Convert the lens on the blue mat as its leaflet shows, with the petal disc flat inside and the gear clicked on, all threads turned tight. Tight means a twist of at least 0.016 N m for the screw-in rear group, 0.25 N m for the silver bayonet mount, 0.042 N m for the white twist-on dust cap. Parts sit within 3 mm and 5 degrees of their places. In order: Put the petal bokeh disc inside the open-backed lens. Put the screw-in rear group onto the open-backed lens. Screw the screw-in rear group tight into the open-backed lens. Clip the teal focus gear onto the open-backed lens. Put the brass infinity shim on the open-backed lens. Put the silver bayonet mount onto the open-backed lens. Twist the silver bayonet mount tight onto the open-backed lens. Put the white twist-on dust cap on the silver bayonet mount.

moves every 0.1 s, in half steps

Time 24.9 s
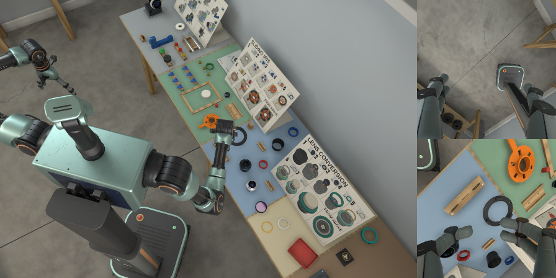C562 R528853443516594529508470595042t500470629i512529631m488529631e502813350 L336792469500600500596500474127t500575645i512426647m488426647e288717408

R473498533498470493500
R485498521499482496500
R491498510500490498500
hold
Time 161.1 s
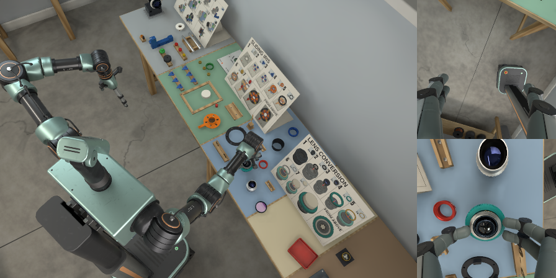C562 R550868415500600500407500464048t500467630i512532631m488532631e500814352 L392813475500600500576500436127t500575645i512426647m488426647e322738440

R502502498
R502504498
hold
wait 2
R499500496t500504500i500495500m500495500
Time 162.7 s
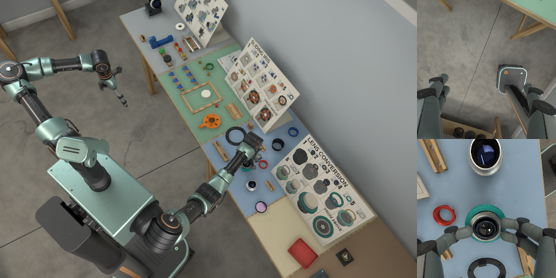C562 R550869415500600500403500474042t500470629i512529630m488529630e500814353 L392813475500600500576500436127t500575645i512426647m488426647e322738440

R500508498500600500500
R500508498500610500500t500507498i500494499m500494499
R502506498500614500500
R502506498500612500500
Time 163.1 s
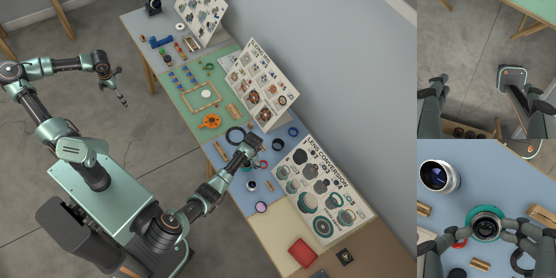C562 R550869415500600500412500547042t500470629i512529630m488529630e500814353 L392813475500600500576500436127t500575645i512426647m488426647e323737440

R502506498500612500500t500508497i500493498m500493498
R502508498500614500500
R501508496500614500500t500510497i500492498m500492498
R501510496500612500500
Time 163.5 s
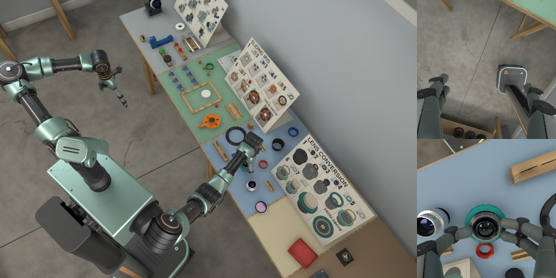C562 R550869415500600500487500599042t500470629i512529630m488529630e500814353 L392813475500600500576500436127t500575645i512426647m488426647e323737440

R501512496498612502500
R501516496498612502500t500511497i500491498m500491498
R501518496500612500500
R501520496500612500500t500512496i500490497m500490497
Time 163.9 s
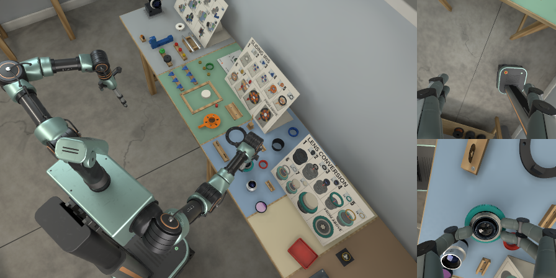C562 R550869415500600501564499576042t500470629i512529630m488529630e501813353 L392813475500600500576500436127t500575645i512426647m488426647e323737440

R499524496498612502500
R499526494498610502500t500513496i500489497m500489497
R499526494498602502500
R499528494498588502500t500515496m500488497
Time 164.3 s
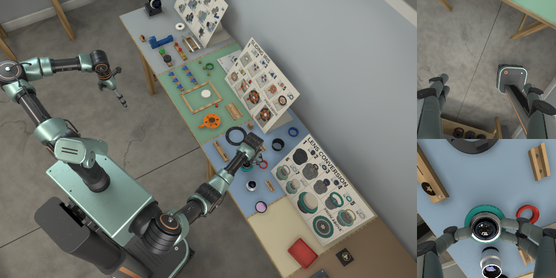C562 R551869415500600501600499505042t500470628i512529629m488529630e501813353 L392813475500600500576500436127t500575645i512426647m488426647e323737440

R499528496498556502500
R499528496t500516495i500488496m500487496
hold
R499528496498502500500t500517495i500487496
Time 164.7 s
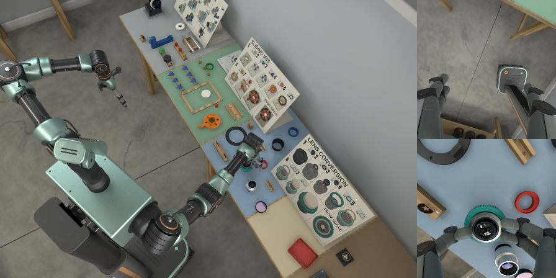C562 R551869415500600501598500481042t500470628i512529629m488529630e501813353 L391813475500600500576500436127t500575645i512426647m488426647e323737440

hold
Ri500486496m500486496
R499528496498502502500
R499530496498516502500
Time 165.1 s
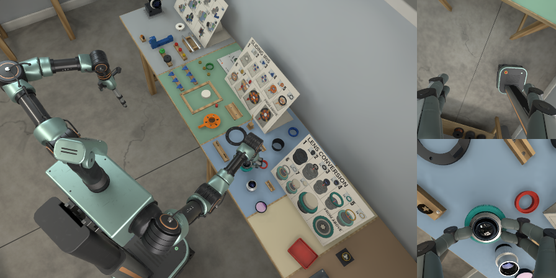C562 R551869415501600501598500480042t500470628i512529629m488530630e501814353 L391813475500600500576500436127t500575645i512426647m488426647e323737440

R499532496496534503500
R499532496496548503500
R499532496498558502500
R499532494498558502500
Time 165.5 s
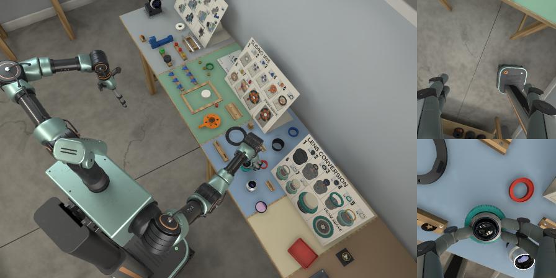C562 R551870415501600501587500451042t500470628i512530629m488530630e501813353 L391813475500600500576500436127t500575645i512426647m488426647e323737440

R499532494498550502500
R498532492496532503500
R498532492496514503500
hold
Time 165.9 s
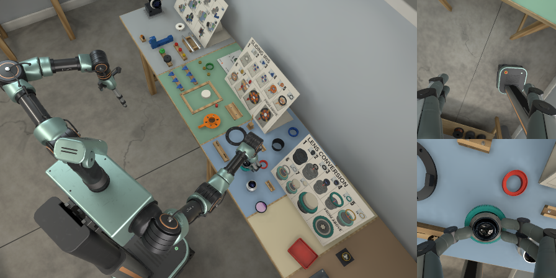C562 R551870415501600501574500432042t500470628i512530629m488530630e501813353 L391813475500600500576500436127t500575645i512426647m488426647e323737440

hold
R498532490498518502500
R498532490498532502500
R498532490496536503500
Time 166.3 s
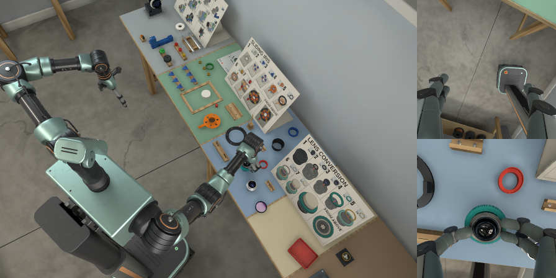C562 R551870415501600501564500423042t500470628i512529629m488529630e501813353 L391813475500600500576500436127t500575645i512426647m488426647e323737440

R496532491496534503500
R496532491496522503500
hold
hold
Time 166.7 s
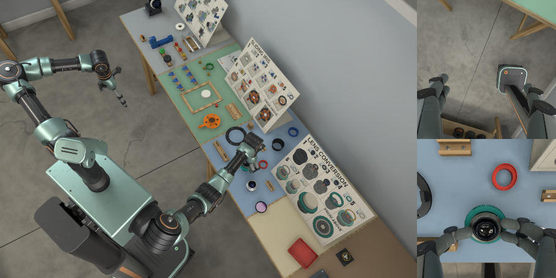C562 R551870415501600501554500416042t500470628i512530629m488530630e501813353 L391813475500600500576500436127t500575645i512426647m488426647e323737440

R496532491498518502500
R496532491498532502500
R496532491497538505500
R496532491497536505500
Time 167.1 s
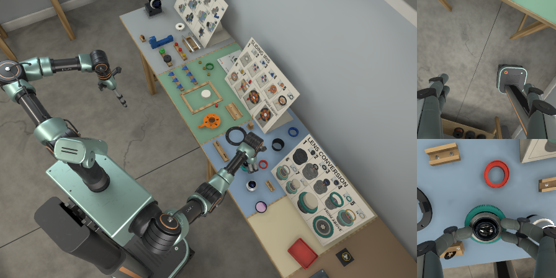C562 R551870415501600501536501407042t500470628i512529629m488529630e501813353 L391813475500600500576500436127t500575645i512426647m488426647e323737440

R496532491498524502500
hold
hold
R494520491
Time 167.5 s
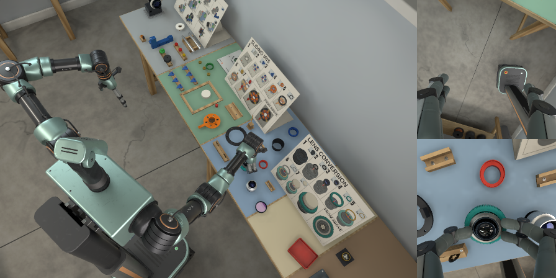C562 R551870415501600501530501405042t500470628i512529629m488529630e501813353 L391813475500600500576500436127t500575645i512426647m488426647e323737440

R494508491
R496502491
R496498491
hold
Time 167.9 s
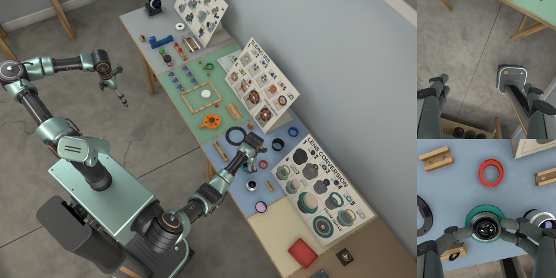C562 R551869415500600500529500404042t500471629i512529630m488529631e501814352 L393813475500600500576500436127t500575645i512426647m488426647e322738440

R497498493t500517493i500485495m500485494
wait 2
Rt500513495i500489496m500488495
Rt500505499i500496499m500496499
R500498498t500499500i500501500m500501500
Rt500498500i500502500m500502500
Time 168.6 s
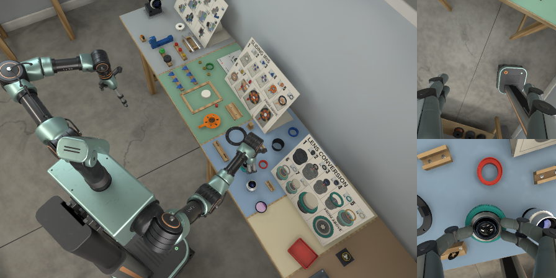C562 R550869414500600500529500404042t500471629i512530631m488530632e500815352 L392813475500600500576500436127t500575645i512426647m488426647e322738440

Rt500496500i500504502m500504501
Rt500494504i500506506m500506505
Rt500493507i500507507m500507507
Rt500493507
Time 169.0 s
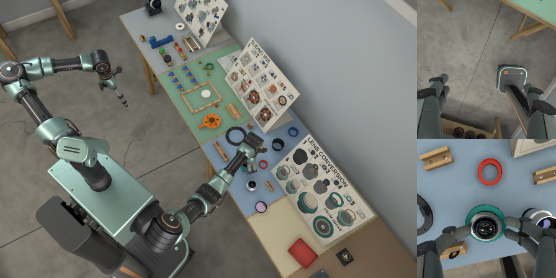C562 R550868414500600501529500404054t500466633i512537637m488537637e500814352 L392813475500600500576500436127t500575645i512426647m488426647e322738440

hold
Rt500495503i500500501
Rt500497501
Rt500499499
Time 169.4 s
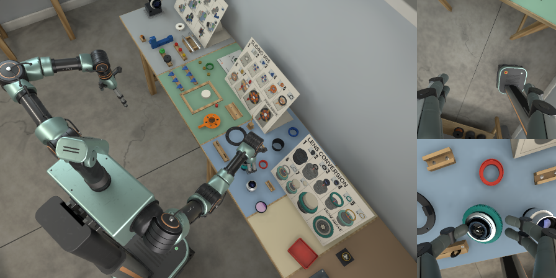C562 R550868415500600501529501404060t500461635i512538638m488538639e501814352 L392813475500600500576500436127t500575645i512426647m488426647e322737440

Rt500501499
hold
Rt500500501
hold
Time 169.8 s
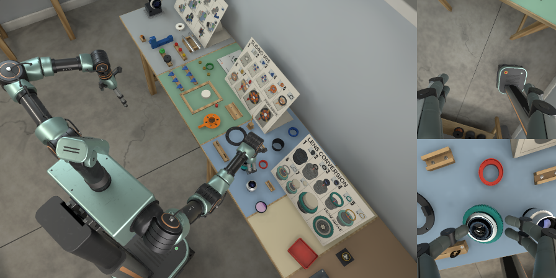C562 R550868415500600501529501404058t500463634i512538639m488538639e501814352 L392813475500600500576500436127t500575645i512426647m488426647e322738440

Rt500499502
R501504496
Rt500499503
R501504494
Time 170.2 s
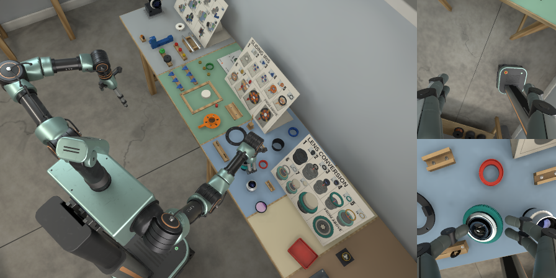C562 R550868415500600501529501404059t500463635i512538639m488538639e501814352 L392813475500600500576500436127t500575645i512426647m488426647e322738440

R499502494
R499502494
R499498496
R501482496
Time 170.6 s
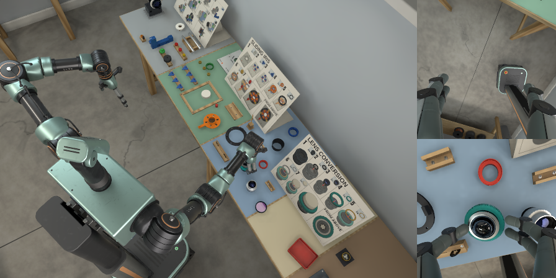C562 R550867414500600500529500404059t500462637i512538639m488538639e500814352 L392813475500600500576500436127t500575645i512426647m488426647e322738440

R501464496
R499464496t500499501
R497476496
R500488498
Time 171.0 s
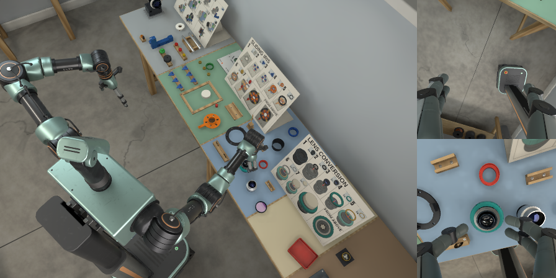C562 R550861414500600500529500404060t500461638i512538639m488538639e501814353 L392813475500600500576500436127t500575645i512426647m488426647e322738440

hold
hold
R496492501509502494500t500502498i500498498m500498498
R490482502518504488500t500503499i500498500m500497500
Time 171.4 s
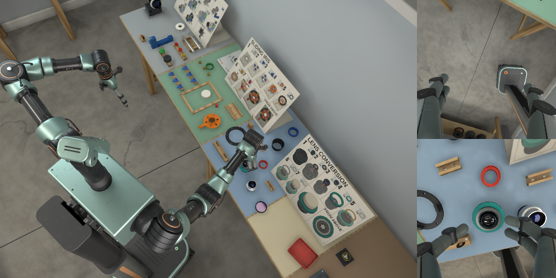C562 R550860415503600505528504404058t500462637i512537638m488537638e500815352 L393813475500600500576500436127t500575645i512426647m488426647e322738440

R482476503527506483500t500501498i500499498m500499498
R481474508532506477500t500502500i500498500m500498500
R481476508529506480500t500505499i500496499m500496499
R487480505524506485500t500499500i500501500m500501500
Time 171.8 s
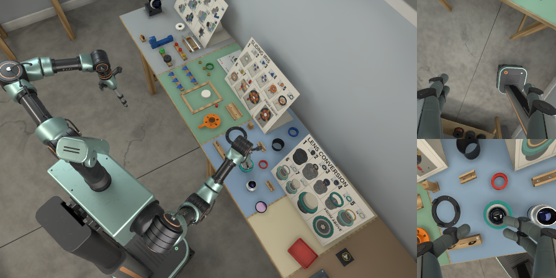C562 R546854417518595525526520405051t500466636i512534637m488534637e489824345 L392813475500600500576500436127t500575645i512426647m488426647e322738440

R494488501515504491500
R498496500507502495500
R500498500504500497500
R499498496
